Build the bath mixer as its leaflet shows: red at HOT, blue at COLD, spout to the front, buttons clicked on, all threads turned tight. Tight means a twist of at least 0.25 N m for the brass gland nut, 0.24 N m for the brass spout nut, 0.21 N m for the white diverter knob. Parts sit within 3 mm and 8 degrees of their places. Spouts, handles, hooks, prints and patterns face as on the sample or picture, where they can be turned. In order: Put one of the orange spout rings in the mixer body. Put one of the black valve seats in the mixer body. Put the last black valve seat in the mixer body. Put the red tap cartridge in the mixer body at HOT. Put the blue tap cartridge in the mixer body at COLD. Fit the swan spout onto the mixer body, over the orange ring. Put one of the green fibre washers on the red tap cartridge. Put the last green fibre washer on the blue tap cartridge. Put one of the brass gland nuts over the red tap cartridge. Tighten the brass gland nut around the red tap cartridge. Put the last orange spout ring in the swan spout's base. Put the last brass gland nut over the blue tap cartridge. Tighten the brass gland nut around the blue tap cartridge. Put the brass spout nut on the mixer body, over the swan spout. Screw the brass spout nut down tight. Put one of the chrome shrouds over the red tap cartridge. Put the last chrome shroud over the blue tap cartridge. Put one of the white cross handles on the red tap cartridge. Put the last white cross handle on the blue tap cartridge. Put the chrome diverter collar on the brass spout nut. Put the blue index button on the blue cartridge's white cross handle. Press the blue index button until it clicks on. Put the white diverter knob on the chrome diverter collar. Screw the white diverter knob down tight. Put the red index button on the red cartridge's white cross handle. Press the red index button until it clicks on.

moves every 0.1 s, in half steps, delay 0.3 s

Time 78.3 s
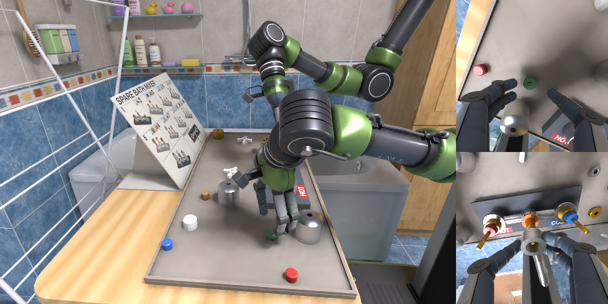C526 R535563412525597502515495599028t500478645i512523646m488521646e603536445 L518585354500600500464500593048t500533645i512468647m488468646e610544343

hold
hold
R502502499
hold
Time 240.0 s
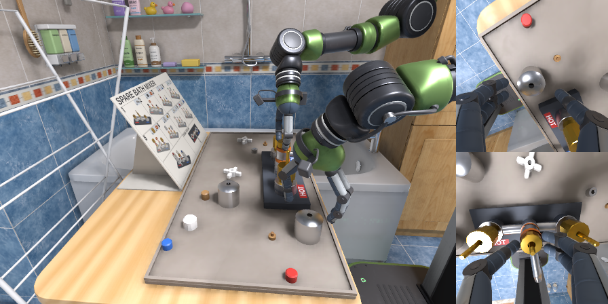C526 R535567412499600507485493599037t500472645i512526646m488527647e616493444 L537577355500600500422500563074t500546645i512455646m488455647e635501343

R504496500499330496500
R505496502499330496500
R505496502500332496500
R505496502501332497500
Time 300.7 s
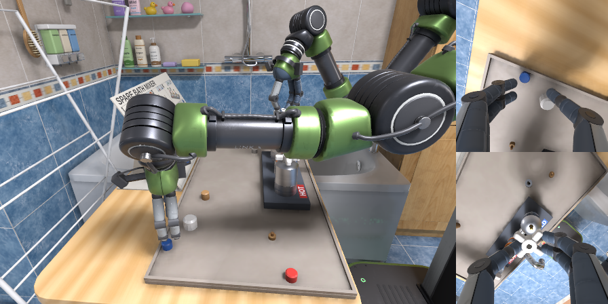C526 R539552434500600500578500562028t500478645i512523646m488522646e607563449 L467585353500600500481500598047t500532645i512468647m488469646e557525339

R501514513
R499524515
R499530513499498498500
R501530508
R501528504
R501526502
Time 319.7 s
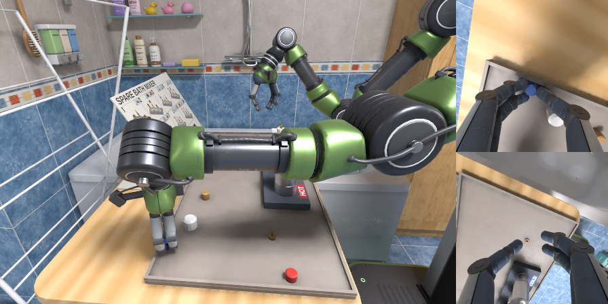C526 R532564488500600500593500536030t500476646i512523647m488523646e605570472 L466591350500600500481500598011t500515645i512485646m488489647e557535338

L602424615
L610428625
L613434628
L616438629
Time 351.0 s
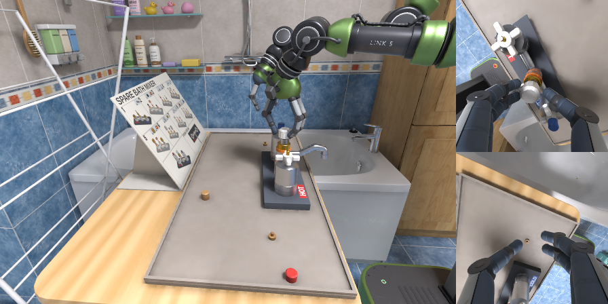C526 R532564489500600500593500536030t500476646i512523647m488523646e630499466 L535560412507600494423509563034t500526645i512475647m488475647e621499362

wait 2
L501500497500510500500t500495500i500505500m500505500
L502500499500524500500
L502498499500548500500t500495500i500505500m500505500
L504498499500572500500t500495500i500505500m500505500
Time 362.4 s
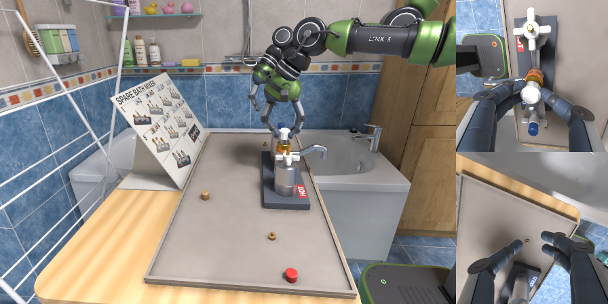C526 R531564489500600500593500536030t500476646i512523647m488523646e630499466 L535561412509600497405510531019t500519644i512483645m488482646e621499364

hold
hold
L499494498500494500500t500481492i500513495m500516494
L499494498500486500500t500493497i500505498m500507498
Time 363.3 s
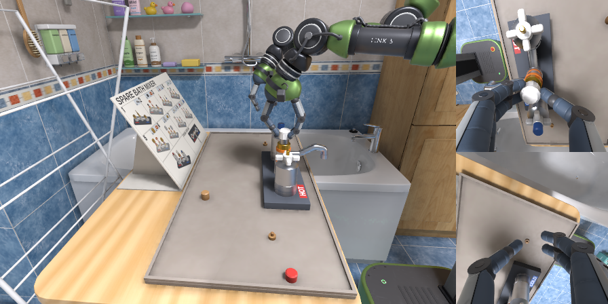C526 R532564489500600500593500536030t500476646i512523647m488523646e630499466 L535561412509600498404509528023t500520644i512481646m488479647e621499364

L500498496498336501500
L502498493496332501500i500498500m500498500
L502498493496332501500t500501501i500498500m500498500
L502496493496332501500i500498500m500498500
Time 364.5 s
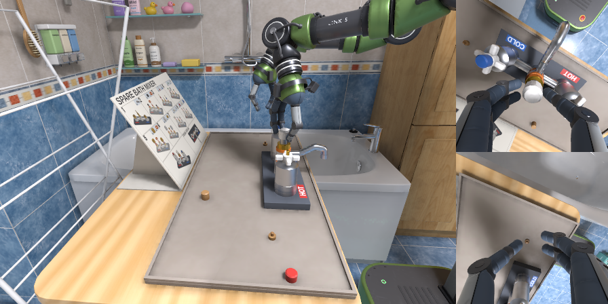C526 R532564489500600500593500536030t500476646i512523647m488523646e630499466 L535561412495600508551510415034t500526645i512475646m488475647e598477378

L506496498501330497500
L506496498501330497500
L506498500501332497500
L504496500501332497500
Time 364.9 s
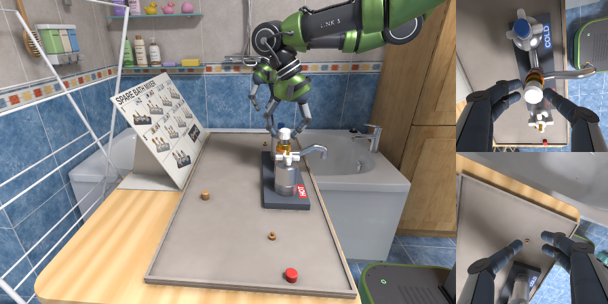C526 R532564489500600500593500536030t500476646i512523647m488523646e630499466 L535561412490600501598510485034t500526645i512475646m488475647e596477374

L504496500503332497500
L502496499504332499500
L502498499502332499500
L502498499502332499500
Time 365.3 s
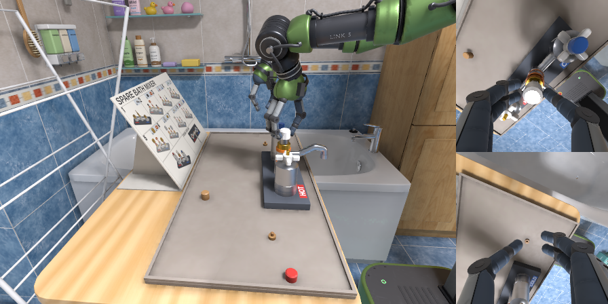C526 R532564489500600500593500536030t500476646i512523647m488523646e630499466 L535561412493599493574510566035t500526645i512475646m488475647e604488367

L502498499503332501500
L502496499503334501500
L500496500503342503500
L499496503503382503500
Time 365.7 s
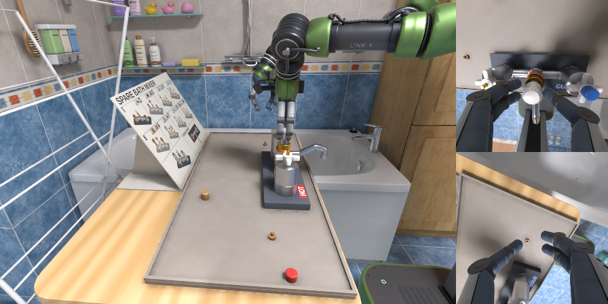C526 R532564489500600500593500536030t500476646i512523647m488523646e630499466 L535561412501599489496511599035t500526645i512475646m488475647e614496363

L499498503503428503500
hold
L502498499501488502500
hold
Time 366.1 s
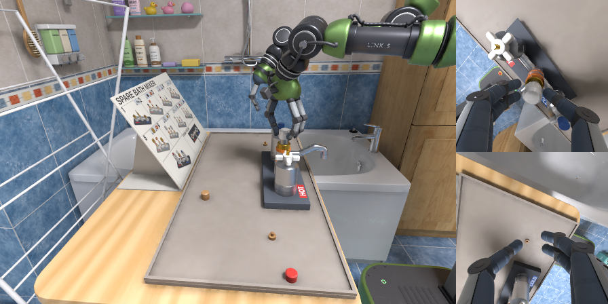C526 R532564489500600500593500536030t500476646i512523647m488523646e630499466 L535561412507600493428510569035t500526645i512475646m488475647e620499362

hold
hold
hold
hold
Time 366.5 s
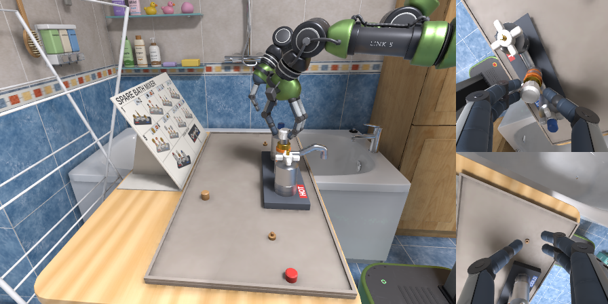C526 R532564489500600500593500536030t500476646i512523647m488523646e630499466 L535561412507600495422509563035t500526645i512475646m488475647e621499362

L502500499500510500500t500493500i500507500m500505500
L502500499500522500500t500491500i500509500
L504498499500546500500t500496500i500504500m500505500
L504498499500572500500i500499500m500506500
L506498498500606500500t500495499i500504499m500504499
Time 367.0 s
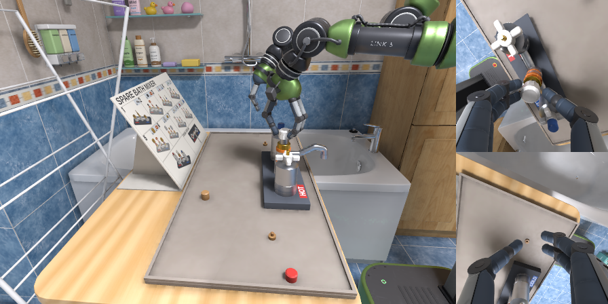C526 R532564489500600500593500536030t500476646i512523647m488523646e630499466 L535561412507600494425509565026t500521645i512479646m488478647e620499362

L504498499500634500500t500484494i500512496m500510496
L504498499502652499500t500476489i500518493m500515493
L504498499502662499500t500473487i500519493m500517493
L504498499502666499500
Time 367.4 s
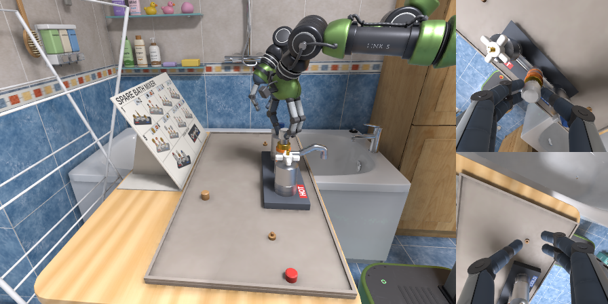C526 R532564489500600500593500536030t500476646i512523647m488523646e630499466 L535561412504599491461510592022t500521645i512481646m488482646e617498362

L505496496504668499500t500475488
L504496494503668497500
L502496495501666497500t500476489
L502496493501666497500
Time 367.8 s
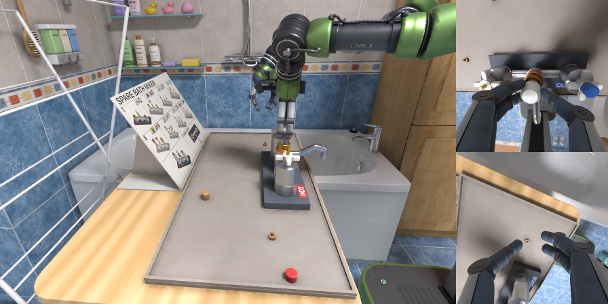C526 R532564489500600500593500536030t500476646i512523647m488523646e630499466 L536561412495599491543510590020t500519644i512482646m488482646e608491365

L502496493499666498500
L502496493499666498500
L502496493497668499500
L499496492497668499500
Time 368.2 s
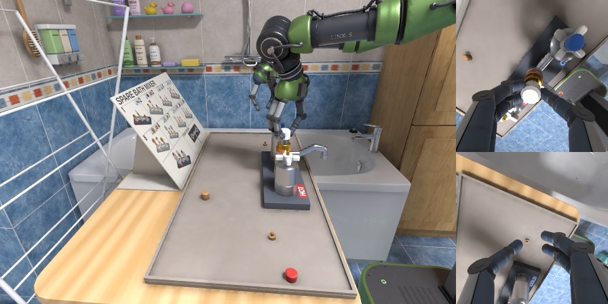C526 R532564489500600500593500536030t500476646i512523647m488523646e630499466 L536561412490600498596510526020t500519644i512482646m488483646e599481371

L499496492497668499500
L497496493497668499500
L498496494498668501500
L496496495496668501500
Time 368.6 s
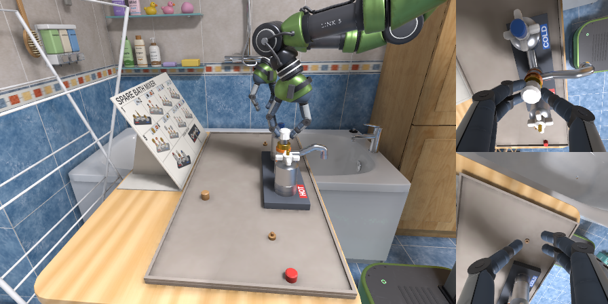C526 R532564489500600500593500536030t500476646i512523647m488523646e629499466 L536561412493600506582510443020t500519644i512482646m488483646e596475377

L496496495497666503500
L497496497497666503500
L497496497500668504500
L497496499500668504500
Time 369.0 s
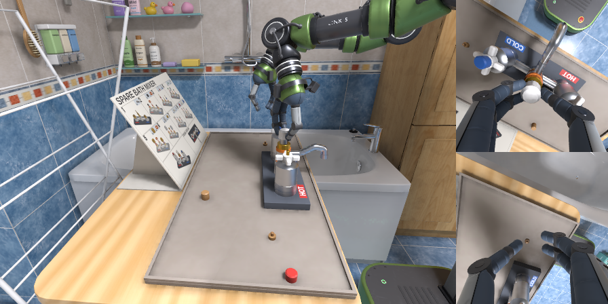C526 R532564488500600500593500536030t500476646i512523647m488523646e629499466 L535561411501599510510510401020t500519644i512482646m488483646e604483377

L497496499500668504500
L498496501500668504500
L498496501500666504500
L501496502502664506500
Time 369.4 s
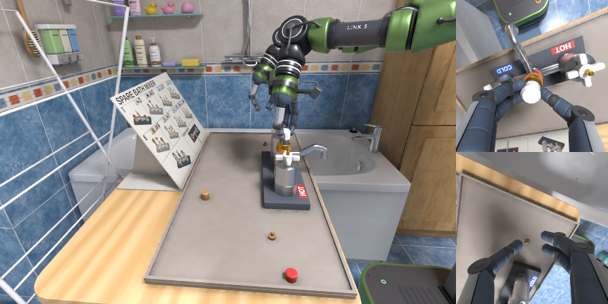C526 R531564489500600500593500536030t500476646i512523647m488523646e630499466 L535561412508599507431511428020t500519644i512482646m488483646e614493372

L501496502502658506500
L500496500502620506500
hold
hold
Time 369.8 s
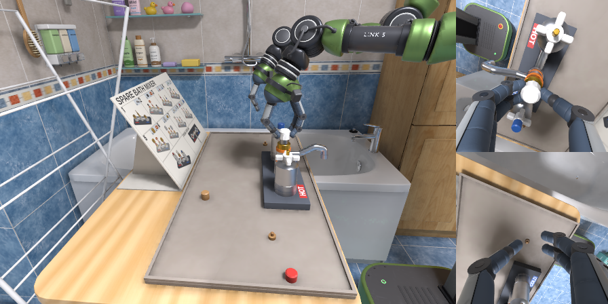C526 R531564489500600500593500536030t500476646i512523647m488523646e630499466 L535561412511599499401511505020t500519644i512482646m488483646e620498366

L499496498503512501500
L499496498503504501500
hold
hold
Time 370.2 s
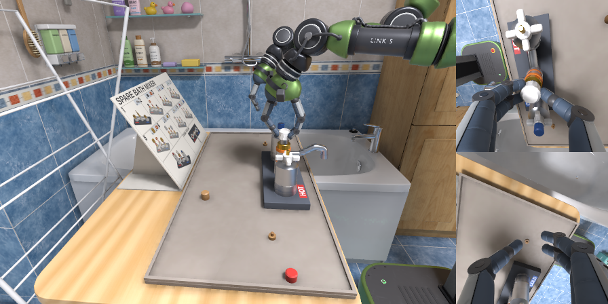C526 R532564489500600500593500536030t500476646i512523647m488523646e630499466 L535561412508600496407509536020t500519644i512482646m488482646e621499364

L501496497500494500500t500480492i500516494m500513495
L501496497500486500500t500492497i500506498m500505498
L501496497500464500500t500501500i500499500m500499500
L500496496500440500500t500502500i500498500m500499500
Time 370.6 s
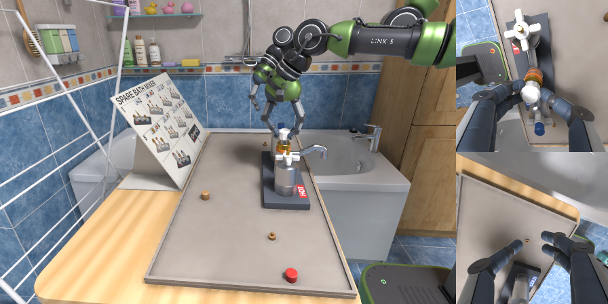C526 R532564489500600500593500536030t500476646i512523647m488523646e630499466 L535561412508600497407509536020t500519644i512481646m488482646e621499364

L502496495500402500500t500503500i500498500m500498500
L502498495500372500500t500503500i500497500m500497500
L502498495500350500500t500503500
L500498496499340503500
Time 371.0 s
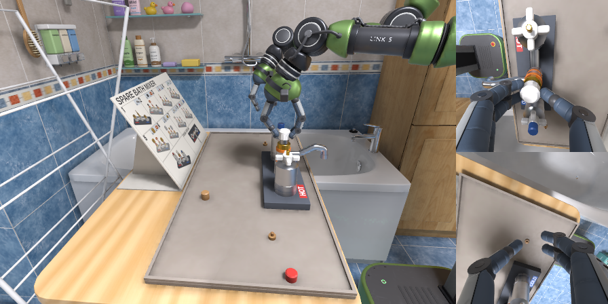C526 R532564489500600500593500536030t500476646i512523647m488523646e630499466 L535561412510600499401510511026t500522645i512479646m488479647e621499365

L500498496499334503500i500498500m500498500
L500498496497334503500t500501501m500498500
L502496495496332501500t500501501
L505496496496334501500i500499500
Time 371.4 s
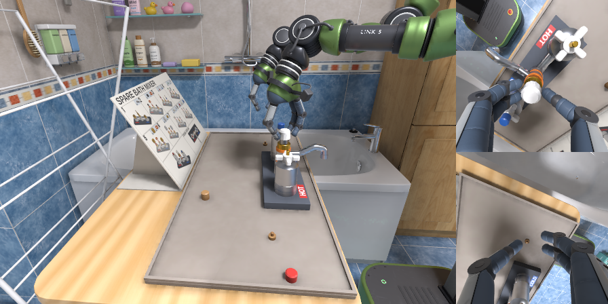C526 R532564489500600500593500536030t500476646i512523647m488523646e630499466 L535561412508599506423511437031t500525645i512476646m488477647e616494371

L505496496497332499500t500501500m500499500
L505496496497334499500
L504496494497334499500
L507494495497334499500
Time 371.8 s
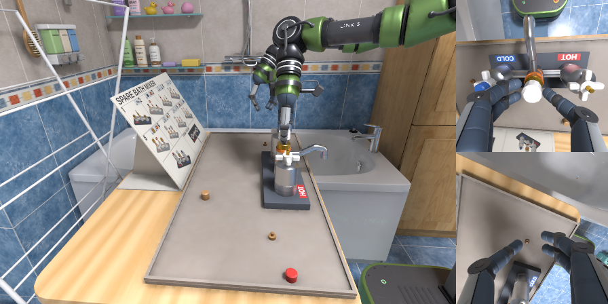C526 R532564489500600500593500536030t500476646i512523647m488523646e630499466 L535561412500600510498510400034t500526646i512475646m488475647e606484377

L507494495497332499500
L507494495499332498500
L507496497499332498500
L507496497501334497500
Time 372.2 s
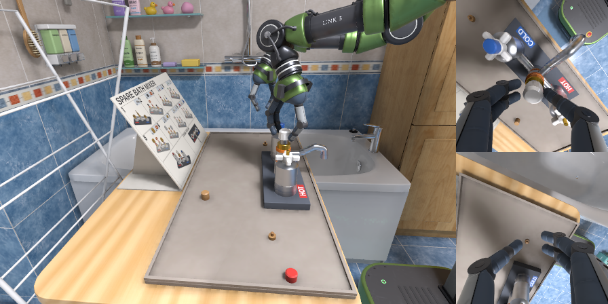C526 R532564489500600500593500536030t500476646i512523647m488523646e630499466 L535561412493600506575510434035t500526645i512475646m488475647e597475378

L506496498501334497500
L504496499501334497500
L504496500501334497500
L504496500502340499500
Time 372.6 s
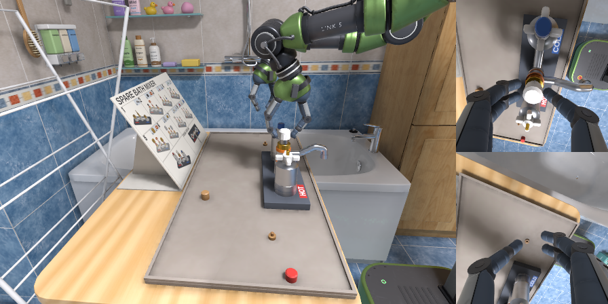C526 R532564489500600500593500536030t500476646i512523647m488523646e630499466 L535561412490599498598510515035t500526645i512475646m488474647e598479372

L506498500504382499500
L506498500504428499500
L504498499
hold
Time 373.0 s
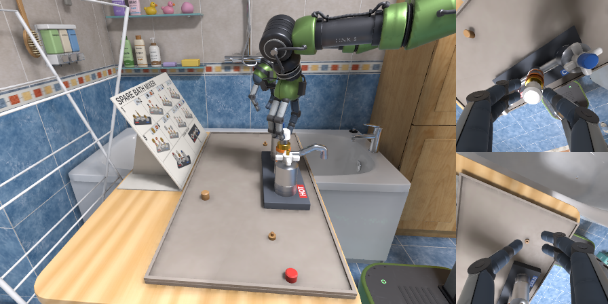C526 R532564489500600500593500536030t500476646i512523647m488523646e630499466 L535561412495600492556510582035t500526645i512475646m488474647e606489366

hold
hold
L503498497500510500500t500496500i500504500m500504500
L503498497500522500500t500495500i500505500m500505500
